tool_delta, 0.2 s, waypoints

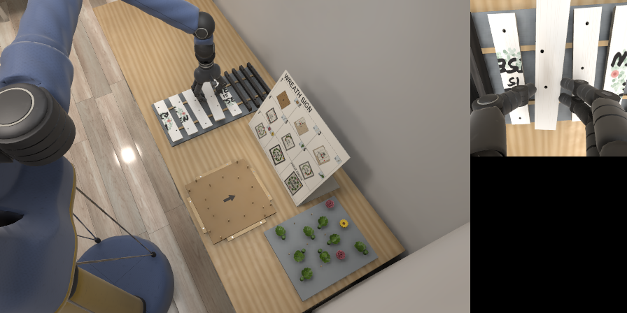R -129 1132 966, -1 100 -1, -94 -1 -35, 40, tips 0 -33 176, 15 29 178, -15 29 178. Base. Camera 1187, -1 87 50, 100 2 0

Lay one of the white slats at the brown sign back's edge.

R545510485500500522485t500516495i500489497m500490498 B500500500
